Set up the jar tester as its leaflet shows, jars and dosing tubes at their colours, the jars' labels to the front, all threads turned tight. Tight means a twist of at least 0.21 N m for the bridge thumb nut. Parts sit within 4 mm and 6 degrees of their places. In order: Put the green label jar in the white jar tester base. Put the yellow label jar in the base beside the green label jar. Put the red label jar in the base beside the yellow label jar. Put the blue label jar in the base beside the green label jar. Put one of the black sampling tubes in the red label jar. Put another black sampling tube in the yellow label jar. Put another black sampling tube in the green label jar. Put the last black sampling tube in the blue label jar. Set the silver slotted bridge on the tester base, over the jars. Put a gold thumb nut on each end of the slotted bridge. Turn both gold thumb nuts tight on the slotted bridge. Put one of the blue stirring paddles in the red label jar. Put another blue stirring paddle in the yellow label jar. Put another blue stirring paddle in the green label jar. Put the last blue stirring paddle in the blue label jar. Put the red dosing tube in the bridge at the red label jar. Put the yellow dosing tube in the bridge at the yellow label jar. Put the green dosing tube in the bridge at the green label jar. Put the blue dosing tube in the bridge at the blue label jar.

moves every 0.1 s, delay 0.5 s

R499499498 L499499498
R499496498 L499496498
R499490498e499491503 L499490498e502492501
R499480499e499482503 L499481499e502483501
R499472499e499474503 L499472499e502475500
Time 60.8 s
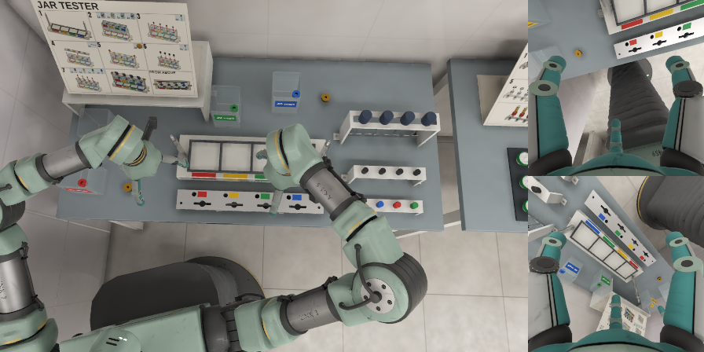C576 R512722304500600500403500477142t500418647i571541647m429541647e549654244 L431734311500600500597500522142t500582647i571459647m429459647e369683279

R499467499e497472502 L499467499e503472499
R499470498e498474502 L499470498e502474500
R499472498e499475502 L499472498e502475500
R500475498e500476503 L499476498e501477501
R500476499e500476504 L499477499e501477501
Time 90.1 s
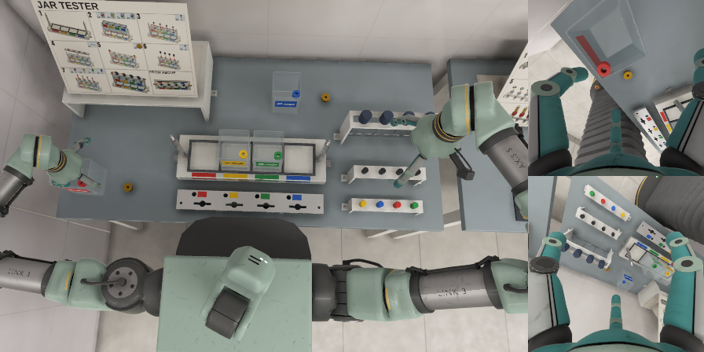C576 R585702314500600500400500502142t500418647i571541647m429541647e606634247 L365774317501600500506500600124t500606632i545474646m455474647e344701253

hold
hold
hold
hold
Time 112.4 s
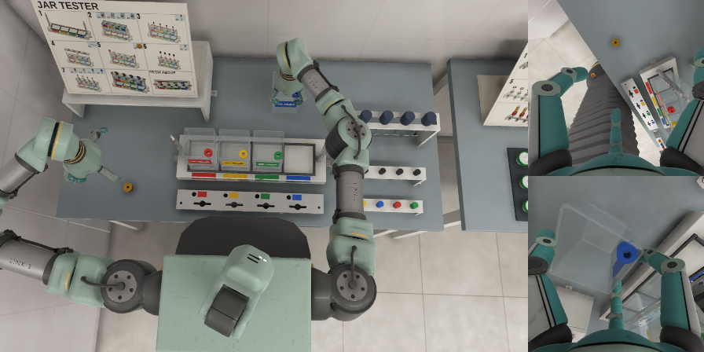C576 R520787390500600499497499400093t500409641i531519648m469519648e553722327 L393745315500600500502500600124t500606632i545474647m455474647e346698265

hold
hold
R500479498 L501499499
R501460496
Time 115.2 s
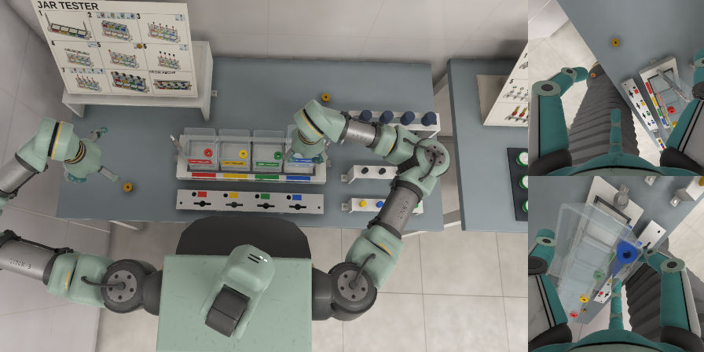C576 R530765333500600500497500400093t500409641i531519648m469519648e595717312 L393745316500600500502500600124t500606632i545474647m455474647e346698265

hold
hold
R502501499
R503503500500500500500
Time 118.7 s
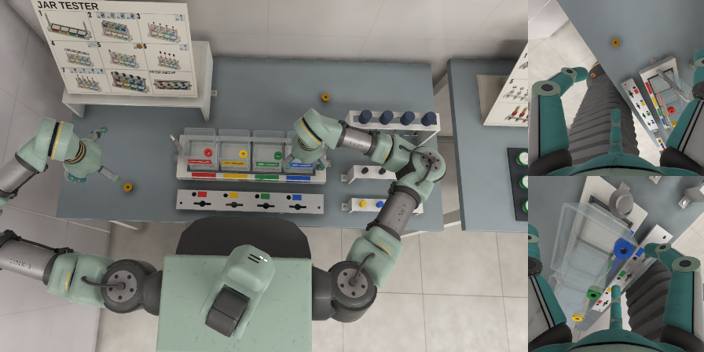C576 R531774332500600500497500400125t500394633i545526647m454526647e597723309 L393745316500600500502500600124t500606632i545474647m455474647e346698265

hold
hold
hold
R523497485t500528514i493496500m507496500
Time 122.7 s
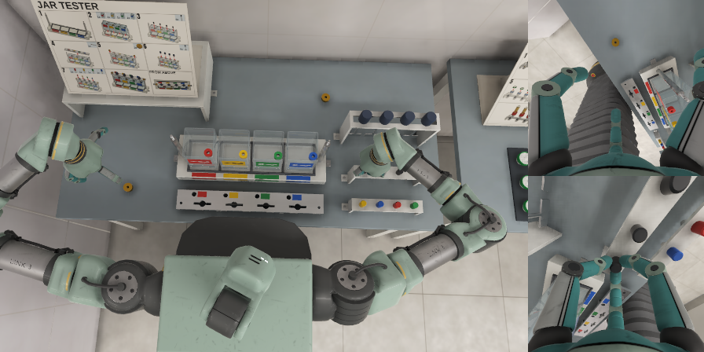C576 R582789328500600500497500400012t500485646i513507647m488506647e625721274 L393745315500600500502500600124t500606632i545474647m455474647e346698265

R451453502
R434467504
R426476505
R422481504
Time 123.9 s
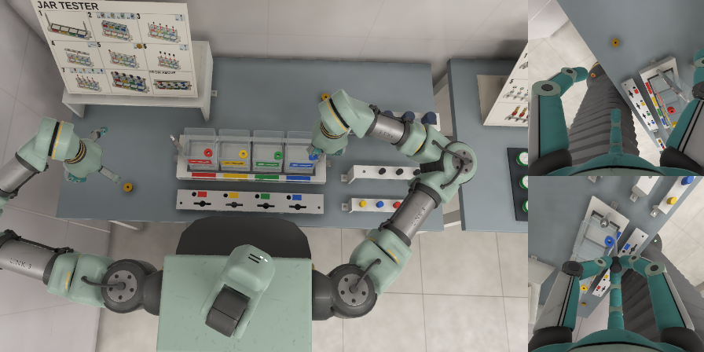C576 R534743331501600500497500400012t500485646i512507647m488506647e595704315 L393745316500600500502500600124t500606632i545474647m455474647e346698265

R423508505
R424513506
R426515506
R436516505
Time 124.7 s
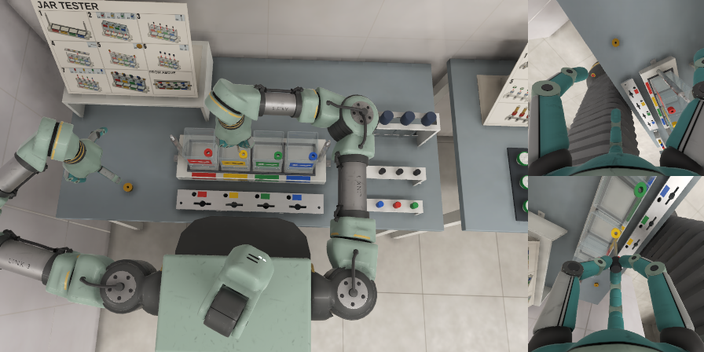C576 R479741335501600500497500400012t500485646i512507647m488506647e547698331 L393745316500600500502500600124t500606632i545474647m455474647e346697265

hold
hold
R501500499
R502501499
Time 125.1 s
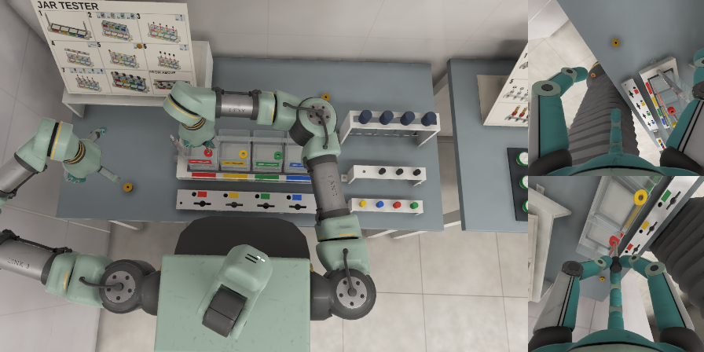C576 R459747337501600500497500400012t500485646i512507647m488506647e527701330 L393745316500600500502500600124t500606632i545474647m455474647e346697265

R502503499499500501500
R503505500e500508500
R502506500e499511499
R502507499 Le500503502
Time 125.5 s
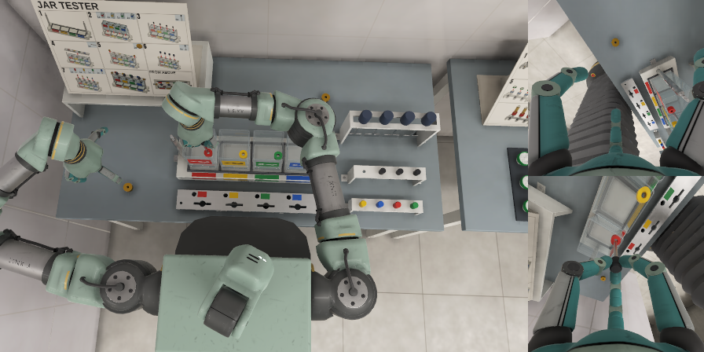C576 R459747337500600500497500400012t500485646i512507647m488506647e528701330 L393745316500600500502500600124t500606632i545474647m455474647e346697265

R501504498
hold
hold
R501498499
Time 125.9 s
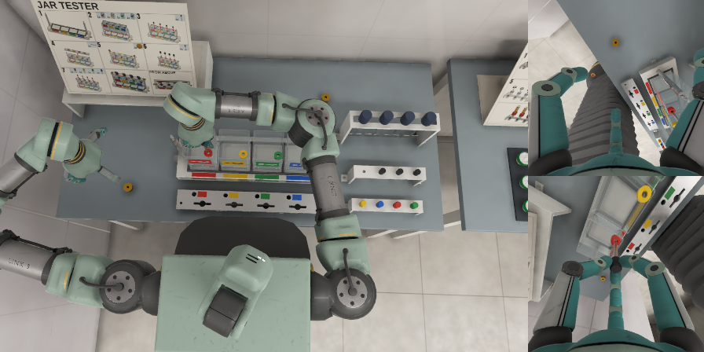C576 R459748337499600499497499400012t500485646i512507647m488506647e528702330 L393745315500600500502500600124t500606632i545474647m455474647e346697265

hold
hold
hold
hold
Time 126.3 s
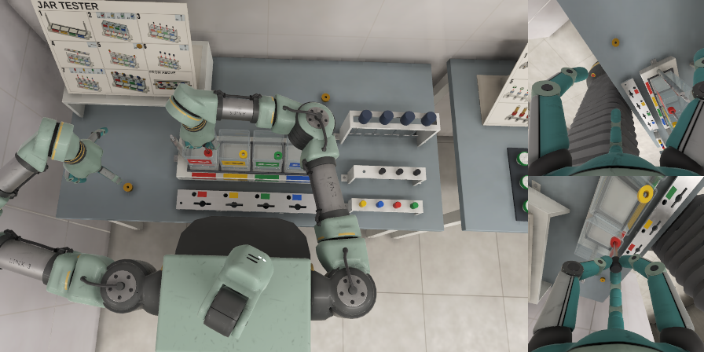C576 R459751337499600499497499400012t500485646i512507647m488506647e528705329 L393745316500600500502500600124t500606632i545474647m455474647e346698265

R502499499
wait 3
R501514499
R501531499
R501544499
R501543499e500522497
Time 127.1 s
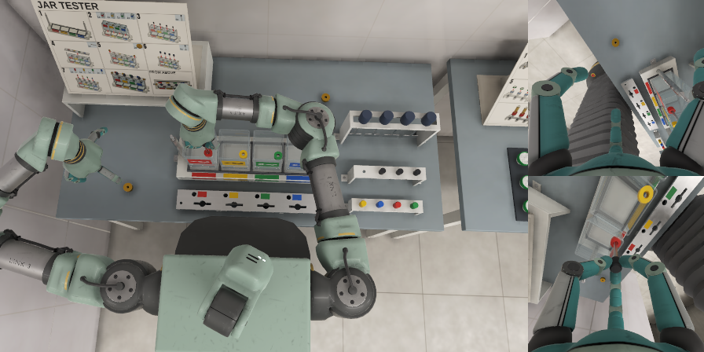C576 R460751337499600499497499400012t500485646i512507647m488506647e529706330 L393745316500600500502500600124t500606632i545474647m455474647e346698265

R501534499
R501522499
R501511498
hold
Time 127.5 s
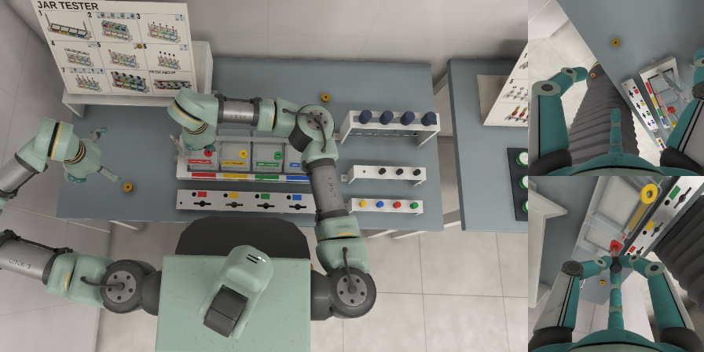C576 R460758337499600499497499400012t500485646i512507647m488506647e529709329 L393745315500600500502500600124t500606632i545474647m455474647e346698265

Rt500512494i483491490m519493490
hold
hold
R501499499t500506497i491495495m510496495
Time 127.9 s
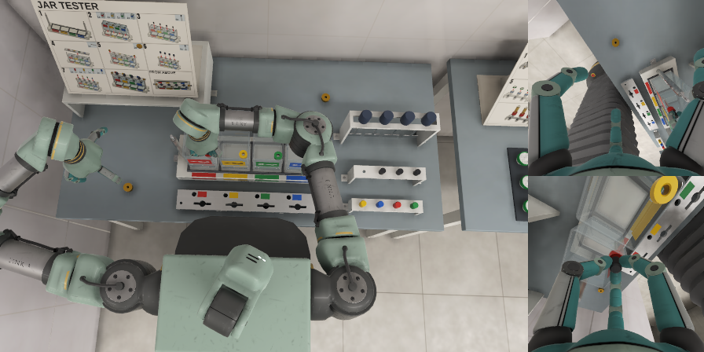C576 R459770337499600499497499400012t500485646i512507647m488506647e529716328 L393745316500600500502500600124t500606632i545474647m455474647e346697265

Rt500499500i499500500m500499500
Rt500498500i501501500m499500500
R502496499t500497500i502501500m498501500
R505484498t500497500i503502500m497502500
R513472496t500492500i508505499m492505499
R532472489
R553481482t500496501i505503500
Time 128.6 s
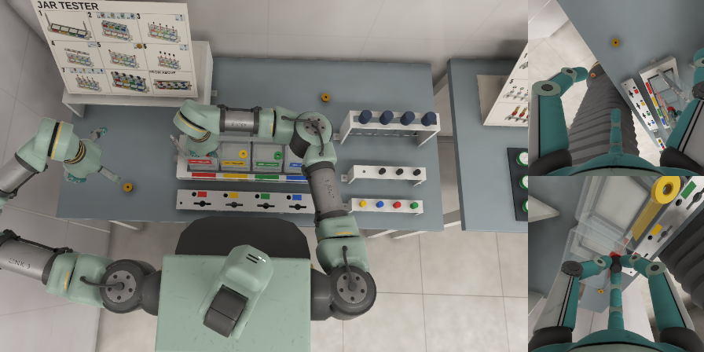C576 R459770337499600499497499400015t500484646i514507647m487507647e529717328 L393745315500600500502500600124t500606632i545474647m455474647e346697265

R569491478
R575496478
R577500479e571508489
R576501481
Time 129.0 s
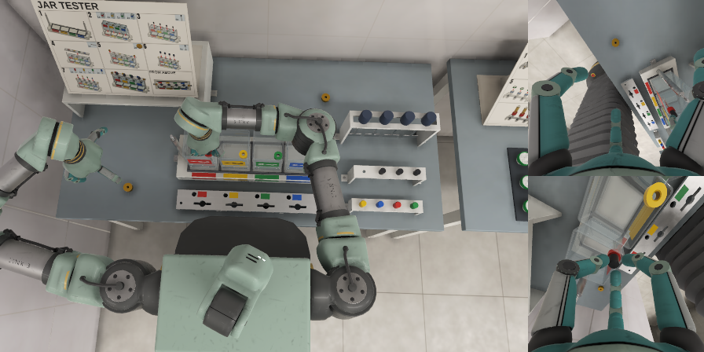C576 R464763336499600500497500400029t500477646i519511646m481510647e534712329 L393745316500600500502500600124t500606632i545474647m455474647e346697265

R576502483
R577502484
R578504486t500499500
R578506490500500499500
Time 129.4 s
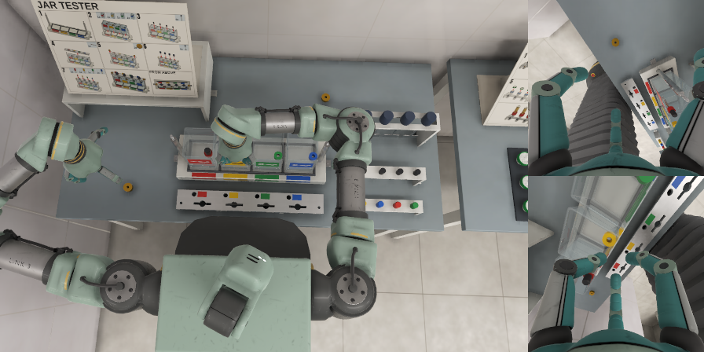C576 R486761329499600500497500400033t500476647i522512647m478512646e553712329 L393745316500600500502500600124t500606632i545474647m455474647e346697265

R578508494
R577511497
R576514501
R576516504
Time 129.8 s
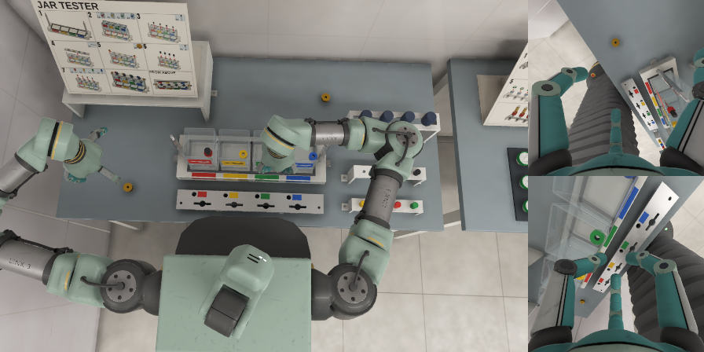C576 R517762323499600500497500400033t500476647i522512647m478512646e587714318 L393745316500600500502500600124t500606632i545474647m455474647e346697265

R576517507
R575518508
R575519509
R573519508
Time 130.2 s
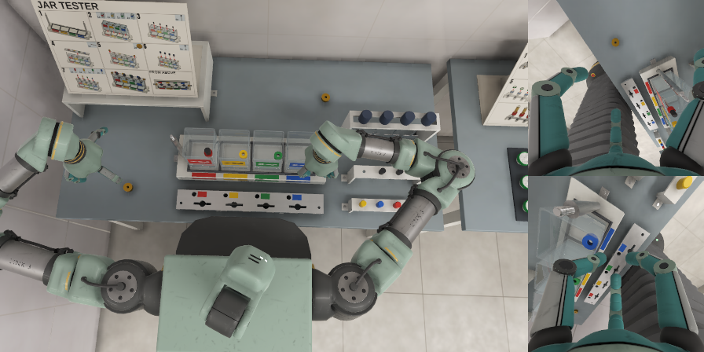C576 R542766322499600500497500400034t500475647i522512647m478512646e606712304 L393745315500600500502500600124t500606632i545474647m455474647e346697265

R565520507
R553522505
R535525503
R519527501
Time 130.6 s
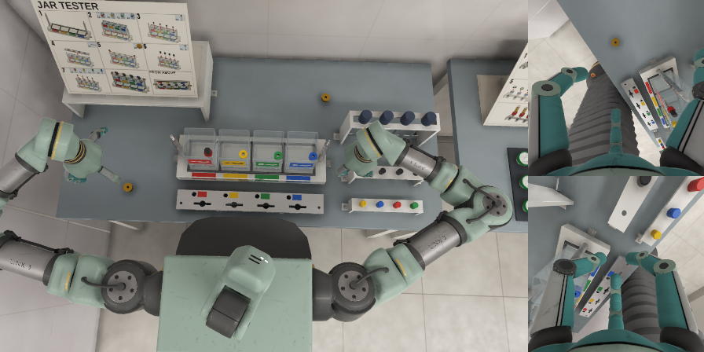C576 R573773325499600499497499400034t500475647i522512647m478512646e625710278 L393745315500600500502500600124t500606632i545474647m455474647e346697265

R506528500501500500500
R501526500
R499517499
R500507499
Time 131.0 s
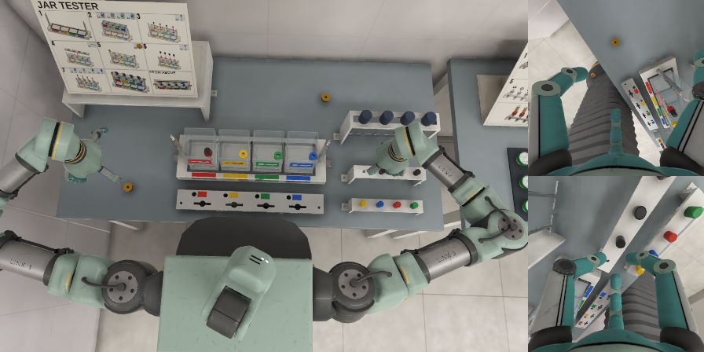C576 R593782327499600499497499400034t500475647i522512647m478512646e629710268 L393745315500600500502500600124t500606632i545474647m455474647e346697265

hold
hold
hold
hold
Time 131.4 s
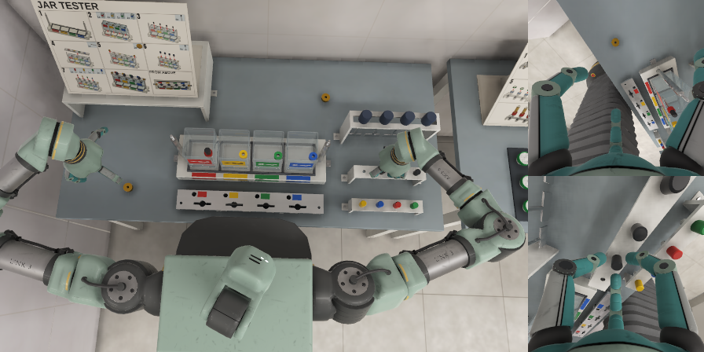C576 R595791328499600500497500400034t500475647i522512647m478512646e628714268 L393745316500600500502500600124t500606632i545474647m455474647e346698265

R499499499
R498499499
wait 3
R501498499t500505500i496498500m504499500
R502497500t500506500i495497500m504498500
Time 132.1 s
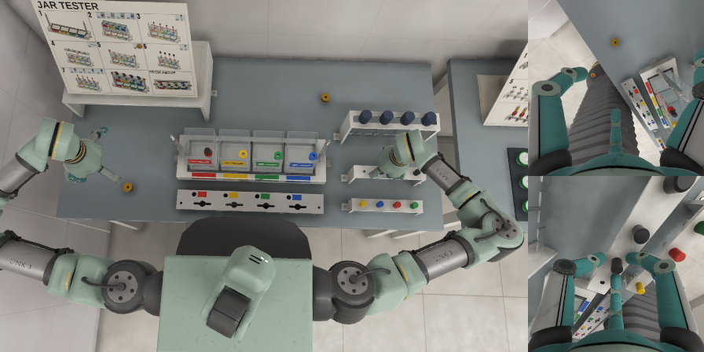C576 R595792328499600500497500400034t500475647i522512647m478512646e628714268 L393745316500600500502500600124t500606632i545474647m455474647e346697265

Rt500506500i495497500m504498500
Rt500506500i495497500m504498500
Rt500506500i495497500m504498500
Rt500506500i495497500m504498500
Rt500506499i495497499m504497500
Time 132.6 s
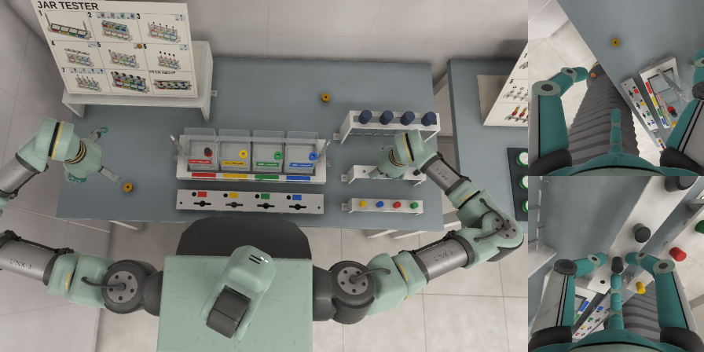C576 R595792328499600500497500400030t500477647i520511647m480512646e628714269 L393745316500600500502500600124t500606632i545474647m455474647e346697265

Rt500501499i499499499m504497500
Rt500505497i493496496m506497497
R500496498t500510495i487492493m512493493
R500480499i487493493
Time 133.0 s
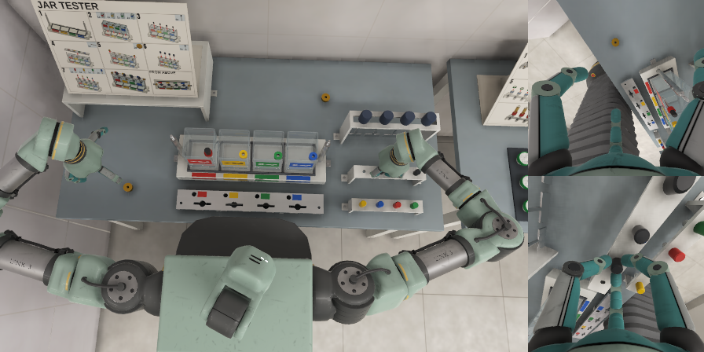C576 R595791328499600500497500400016t500486647i514508647m485509647e628714268 L393745316500600500502500600124t500606632i545474647m455474647e346697265

R500460499
R500443499
R499435498
R496432500t500511495i486492493m513493493
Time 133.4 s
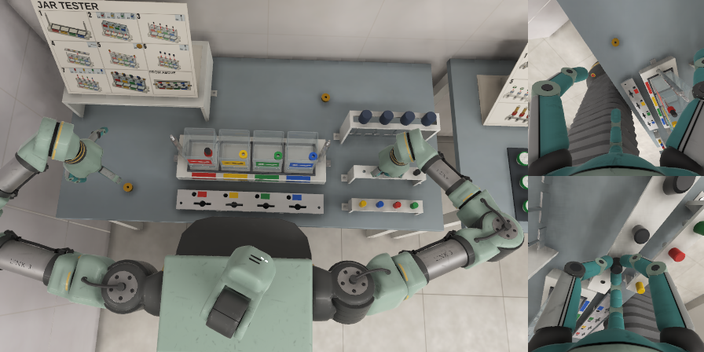C576 R595791328499600500497500400013t500487647i513507647m486508647e628713268 L393745316500600500502500600124t500606632i545474647m455474647e346698265

R489433501t500512494i485492491m514492491
R471442503t500513493i483491490m516491490
R452452506
R434467508499500499500
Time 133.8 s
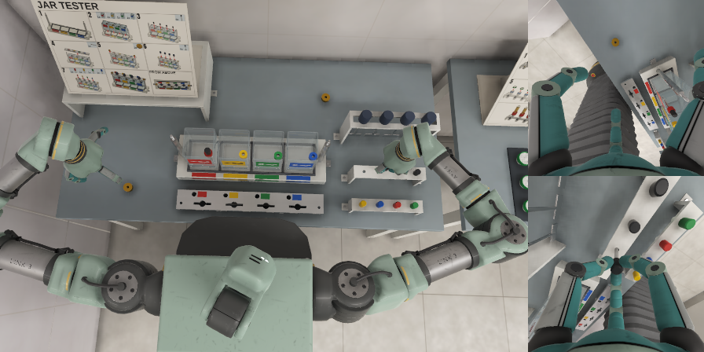C576 R595774328499600501497501400013t500487646i513507647m486508647e630707266 L393745316500600500502500600124t500606632i545474647m455474647e346697265

R425478509t500512494
R420485508t500508496i488493494m511493494
R420486508
R420484507
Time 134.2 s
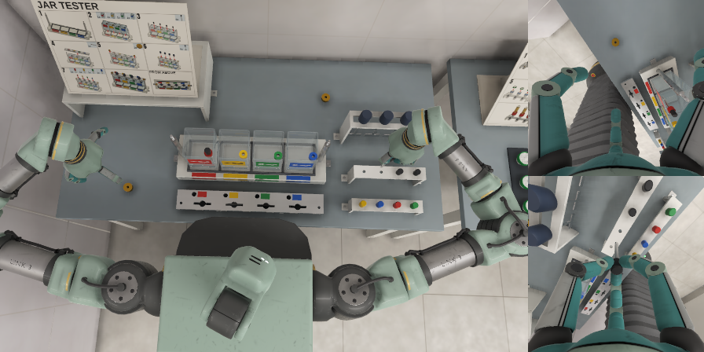C576 R589754329499600501497501400012t500488646i512507647m486508646e629703269 L393745315500600500502500600124t500606632i545474647m455474647e346697265

R420484505i488494493
R420483504
R420484504
R420490503
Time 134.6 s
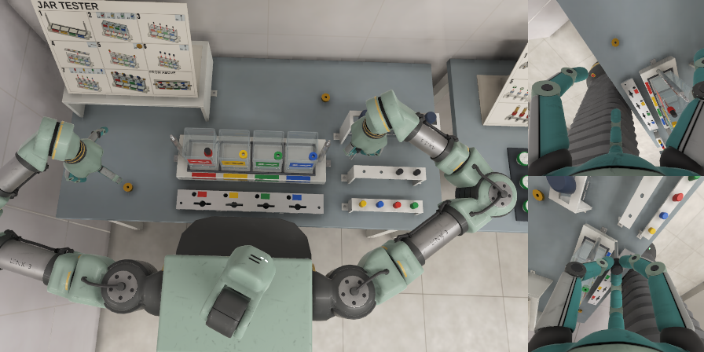C576 R562746332501600500497500400013t500488646i512507647m486508646e620701289 L393745316500600500502500600124t500606632i545474647m455474647e346698265

R420498502
R421508501
R424515501t500509495i487493493m512493493
R435519500
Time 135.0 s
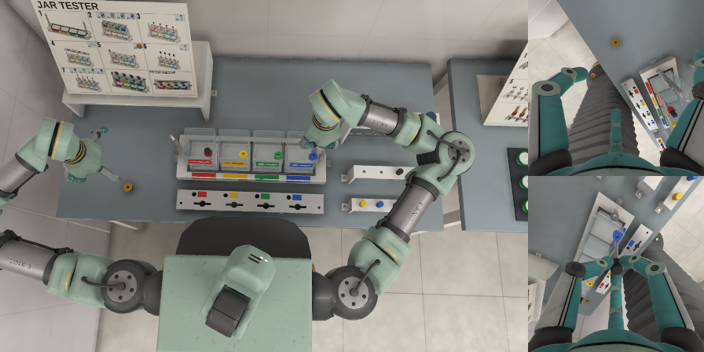C576 R532741335501600500497500400013t500487646i512507646m486508646e600699311 L393745316500600500502500600124t500606632i545474647m455474647e346697265

R449517499t500511495i486492492m514492492
R470511499t500512494i484491491m515491491
R488504499m516491490
Rt500509496i488494494m511493494
